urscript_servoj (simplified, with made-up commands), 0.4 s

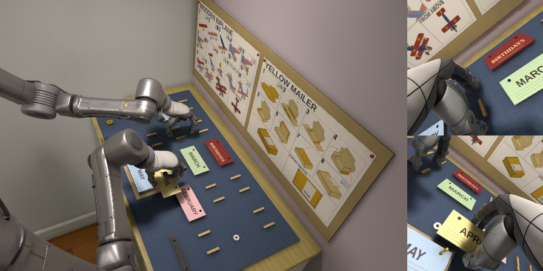R joints 22 18 -59 112 -8 -96 73, 516 -48 78, 0 0 -100, 99 -16 0, 55, tips 13 16 134, 26 87 136, 7 87 135, -11 44 70. L joints 29 19 -39 87 11 -67 38, 686 125 50, 0 0 -100, -99 16 0, 67, tips 12 -10 134, 26 -92 136, 7 -93 136, -11 -44 71. Torso joints 898. Base. Camera 223 -576 868, 45 55 -70, 81 -58 7
right: servoj([0.3813, 0.3211, -1.0217, 1.9581, -0.1381, -1.6755, 1.2746])
right: rq_move(120)
right: set_thumb([0.013, 0.016, 0.134])
right: set_index([0.026, 0.087, 0.136])
right: set_middle([0.007, 0.087, 0.135])
right: set_ring([-0.011, 0.044, 0.070])
left: servoj([0.5034, 0.3350, -0.6736, 1.5265, 0.1870, -1.1635, 0.6666])
left: rq_move(91)
left: set_thumb([0.012, -0.010, 0.134])
left: set_index([0.026, -0.092, 0.136])
left: set_middle([0.007, -0.093, 0.136])
left: set_ring([-0.011, -0.044, 0.071])
set_torso([0.898])
set_base([0.000, 0.000, 0.0000])

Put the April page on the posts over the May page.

right: servoj([0.3809, 0.3010, -1.0339, 1.9537, -0.1522, -1.6889, 1.2800])
right: rq_move(126)
right: set_thumb([0.013, 0.017, 0.134])
right: set_middle([0.007, 0.085, 0.135])
left: rq_move(90)
left: set_thumb([0.011, -0.010, 0.134])
set_base([0.000, 0.000, 0.0004])
